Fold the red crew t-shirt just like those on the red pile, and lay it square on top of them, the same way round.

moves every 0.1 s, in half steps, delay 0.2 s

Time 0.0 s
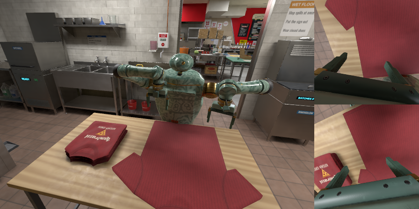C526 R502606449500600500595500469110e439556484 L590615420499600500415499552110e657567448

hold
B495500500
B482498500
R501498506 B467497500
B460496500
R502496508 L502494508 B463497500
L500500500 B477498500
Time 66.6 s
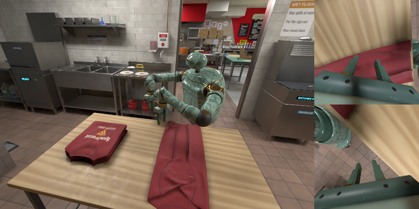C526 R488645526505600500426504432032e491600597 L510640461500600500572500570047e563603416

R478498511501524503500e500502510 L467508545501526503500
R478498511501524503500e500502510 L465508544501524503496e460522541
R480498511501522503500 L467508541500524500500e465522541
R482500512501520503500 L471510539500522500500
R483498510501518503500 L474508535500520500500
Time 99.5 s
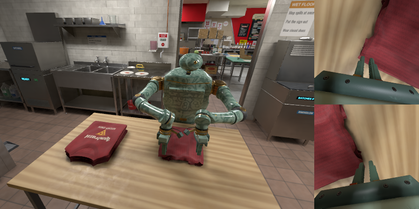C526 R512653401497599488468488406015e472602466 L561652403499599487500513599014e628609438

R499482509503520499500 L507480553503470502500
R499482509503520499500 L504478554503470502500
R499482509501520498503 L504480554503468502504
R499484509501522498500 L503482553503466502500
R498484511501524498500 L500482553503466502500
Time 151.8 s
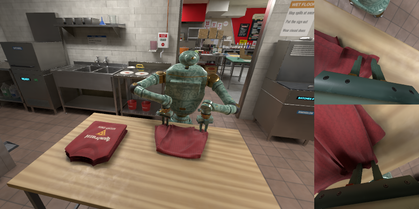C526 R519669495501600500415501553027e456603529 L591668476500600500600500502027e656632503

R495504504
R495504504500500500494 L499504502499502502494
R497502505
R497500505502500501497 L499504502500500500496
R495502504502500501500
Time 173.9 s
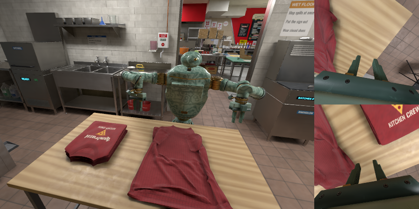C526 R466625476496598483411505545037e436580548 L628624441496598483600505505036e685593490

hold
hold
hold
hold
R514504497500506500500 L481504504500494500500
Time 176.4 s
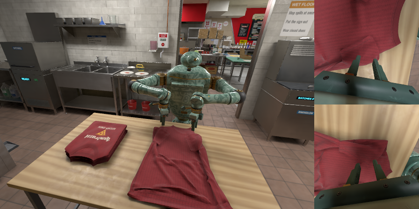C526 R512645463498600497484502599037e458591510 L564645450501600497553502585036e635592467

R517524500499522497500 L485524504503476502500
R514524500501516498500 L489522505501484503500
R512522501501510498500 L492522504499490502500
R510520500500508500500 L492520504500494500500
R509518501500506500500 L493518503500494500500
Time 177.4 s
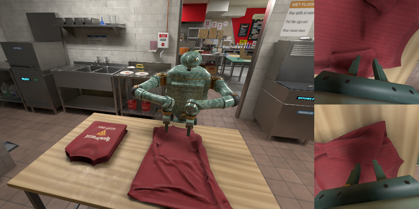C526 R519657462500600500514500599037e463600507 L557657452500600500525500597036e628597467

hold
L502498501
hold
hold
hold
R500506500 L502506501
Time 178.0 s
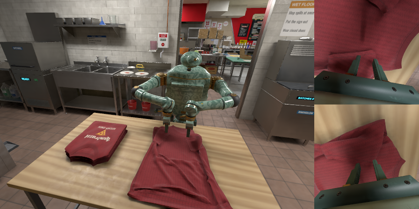C526 R519659462500600500516500599037e463601507 L557659452500600501523499597036e628598467

R499516502 L503514502
R497524501 L503522502
R497526501e498508503 L503524502
R496528502 L505526503
R498528503 L506526502
R498526503 L506524502
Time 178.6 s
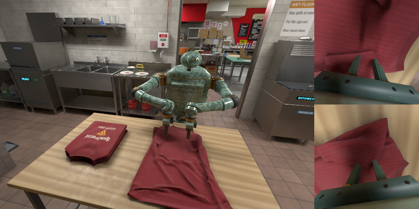C526 R519663462500600501516499599037e463604507 L558663452500600501523499597036e628601467

R499520502 L503518499
R499510502 L502508501
hold
R500502500500500500497
R500502500500500500490
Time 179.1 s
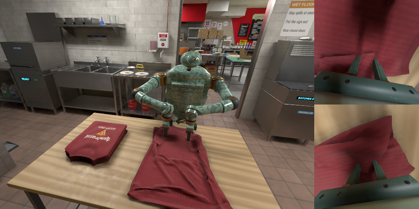C526 R518669462500600500516500599037e463606508 L559667453500600501523499597036e629604467

hold
R499502502500500500509
hold
hold
R500502500
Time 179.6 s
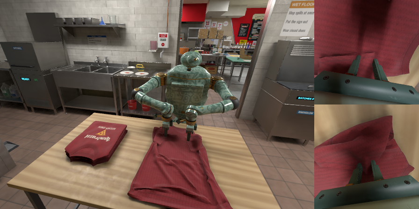C526 R518669462500600500516500599035e463606508 L559668453500600501523499597036e629604467

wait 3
R500504500500500500490 L500504500500500500490
R500504500500500500490 L500504500500500500490
R500504500500500500494
R500504500500500500504 L500504500499500502503
R499504502500500500494 L500504500499500502496
R499504502500500500490
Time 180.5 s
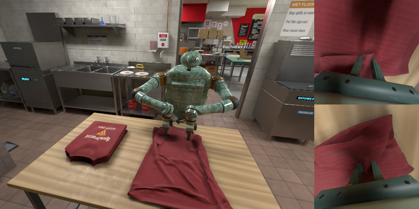C526 R518669462500600500516500599028e463606508 L559668453500600501523499597027e629604467

R500504500500500500497
R500504500500500500503
hold
hold
R499504502502500501490 L500504500498500499491
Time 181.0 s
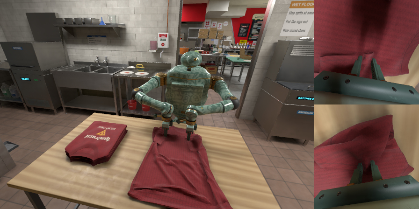C526 R518669462500600499516500599024e463606508 L559668453500600500523500597024e629604467

R499504502502500501490
R500504500500500500494
R500504500500500500504
hold
R500504500500500500491 L502504501500500500494
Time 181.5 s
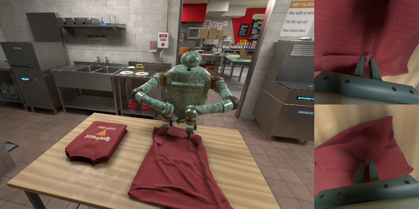C526 R518669462500600500516500599016e463606508 L559667453500600500523500597016e629604467

R499504502500500500491
R499504502500500500503
hold
R500504500502500501497 L500506500501500498496
R500504500502500501494
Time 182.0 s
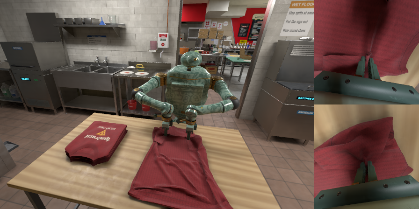C526 R518669462500600499516501599009e463606508 L559667453500600499523501597011e629604467

R500504500500500500497 L502504501
R499504502500500500504
hold
R499504502500500500495
hold
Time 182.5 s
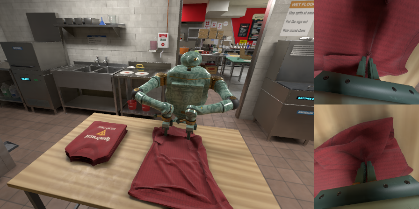C526 R518669462500600500516500599006e463606508 L559667453500600500523500597008e629604467

hold
hold
hold
hold
hold
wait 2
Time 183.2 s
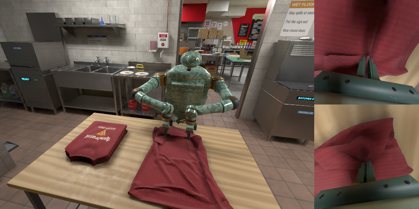C526 R518669462500600499516501599004e463606508 L559667453500600500523500597008e629604467

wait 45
R499496502 L503496499
R496488502 L504488501
R494478501 L506478499
R493470503 L507470500
R493466503 L508466498
R493466503 L508468498
R493472503 L506472499
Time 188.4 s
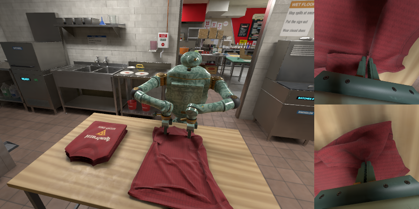C526 R517665462500600500516500599003e462604508 L560664452500600500523500597008e630601467

R494478501 L504478501
R497488501
L502496501
hold
hold
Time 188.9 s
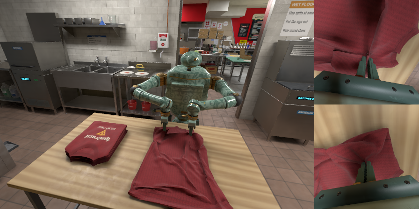C526 R516659463500600500516500599003e460601509 L561657452500600500523500597008e632597467

hold
hold
hold
R502500501
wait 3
R500498500 L502498501499500502508
hold
hold
L499500502
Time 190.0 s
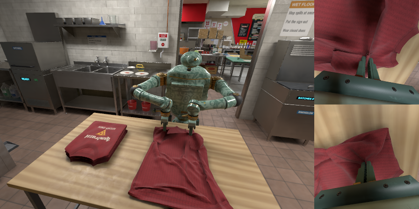C526 R516659462500600500516500599003e460601509 L561658452500600500523500597015e632597467

hold
hold
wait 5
L491500503500500500511
L479500505500500500524
L474502506
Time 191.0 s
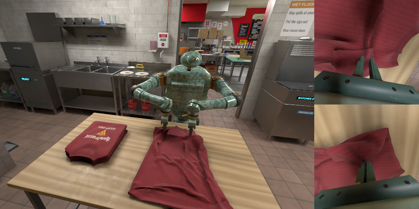C526 R516659462500600500516500599003e460601509 L561658452500600500523500597016e632597467

L477506506
L485518504
L491526503
L496532502
L499530502
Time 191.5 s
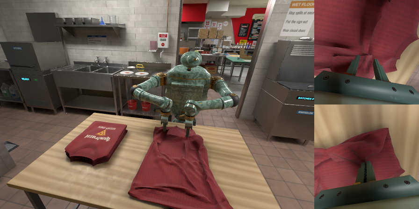C526 R516659462500600500516500599003e460601509 L556660453500600500523500597040e627599467

L502518501
hold
hold
L499498502
L499498502500500500495
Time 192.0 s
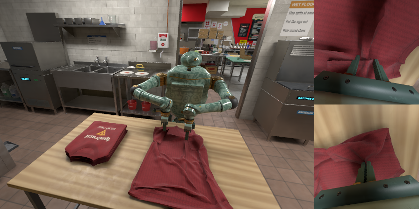C526 R516659462500600500516500599003e460601509 L555665453500600500523500597040e626602467

hold
L502498501500500500492
L504498501
L504498501500500500492
hold
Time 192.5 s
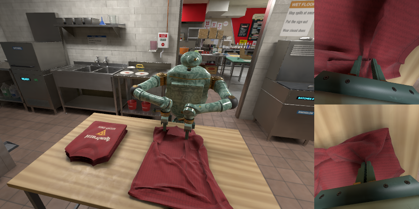C526 R516659462500600500516500599003e460601509 L555665453500600500523500597028e626602467

L502498501500500500496
L503498499
L504498501500500500493
hold
L503498502500500500497
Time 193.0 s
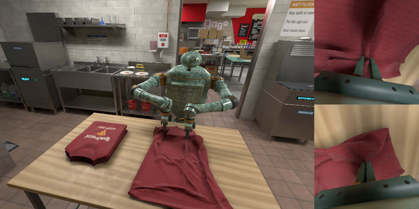C526 R516659462500600500516500599003e460601509 L556665453500600500523500597010e627602467

hold
L504498501
hold
hold
hold
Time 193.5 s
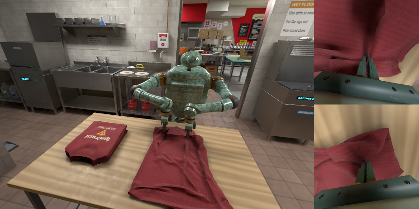C526 R516659462500600500516500599003e460601509 L557665453500600500523500597007e628602467

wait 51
L507488500
L516476499
L523466499
L526462498
L526464498
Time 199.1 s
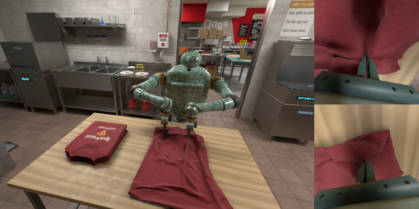C526 R516659462500600500516500599003e460601509 L559662453500600500523500597006e629601467

L521470497
L512484501
hold
hold
hold
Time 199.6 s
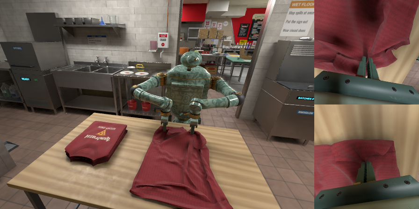C526 R516659462500600500516500599003e460601509 L564655452500600500523500597006e635596467

hold
hold
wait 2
R489480505499500497500
R479460510500500493500
R468444515500500490500
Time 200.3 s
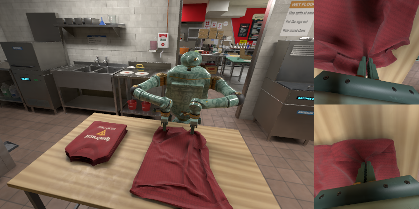C526 R516659462500600500516500599003e460601509 L564655452500600500523500597006e635596467

R462442517498500489500
R453444519496500488500
R448450523497500486500
R440466527497500483500
R438482528498500482500
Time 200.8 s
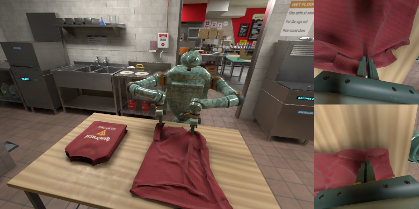C526 R507646466509600498516501599003e451596517 L564655452500600500523500597006e635596467

R435500528498500482500
R432512529496500481500
R433526531496500481500
R435534531496502481500
R440544527497502483500
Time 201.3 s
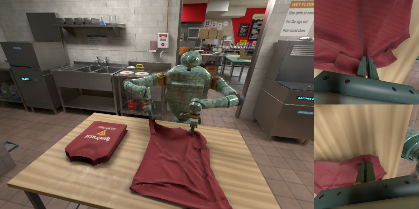C526 R491643473525597495516501599003e439597536 L564655452500600500523500597006e635596467

R444548525497500486500
R451548522498500489500
R459542518498500492500
R475526512
R489508505500500500500 L503498499
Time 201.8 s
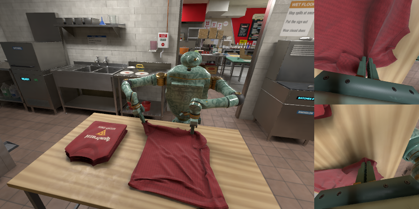C526 R476654480539592492516501599003e434601553 L564655452500600500523500597006e635596467

hold
hold
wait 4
L506498499
L508498498
L510496500
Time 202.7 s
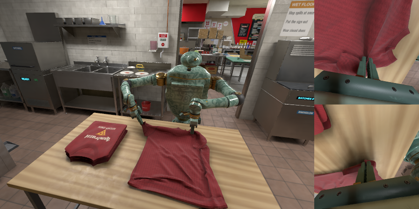C526 R473658481542591492516501599003e434601556 L563655452500600500523500597006e635596467

L513496499
L514496500
L514496500
L513496499
L511496498
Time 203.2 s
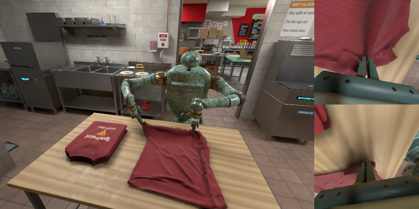C526 R473658481542591492516501599003e434601556 L566654452499600500523500597006e637595467

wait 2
L504500501
hold
L504500501501500498505
hold
L502498501500500500496
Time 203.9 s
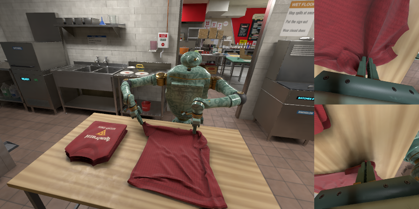C526 R473658481542590492516501599003e434601556 L567654452499600500523500597006e638595467

R502498501500500500500 L499498502498500499500
L499498502498500499503
R502500501
L502500501
hold
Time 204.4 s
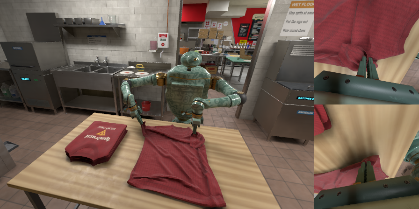C526 R472658481541591492516501599003e434601556 L567654452500600500523500597005e638595467

hold
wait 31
L500498500500500500495
hold
hold
hold
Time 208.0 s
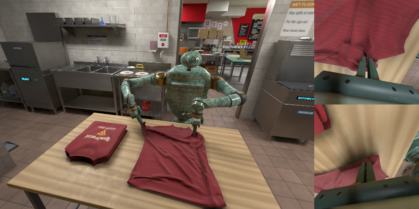C526 R473658481541591492516501599003e434601556 L568654452500600500523500597004e638595467

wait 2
L511484502501500503500
R499496502 L523470501501500506500
R499494504 L533458501502500508500
R499494504 L539452500502500511500
R498494503 L546452500502500511500
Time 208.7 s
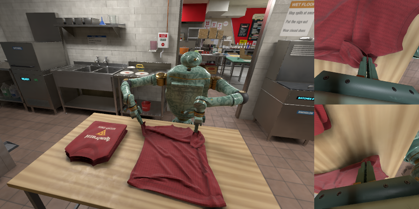C526 R472657481541591492516501599003e434601556 L571650452498600500523500597004e642593467

R498494503 L553454500504500512500
R497492505 L560462500504500512500
R497492505 L568470500504500512500
R497492505 L574484502504500512500
R497494505 L578496503503500514500
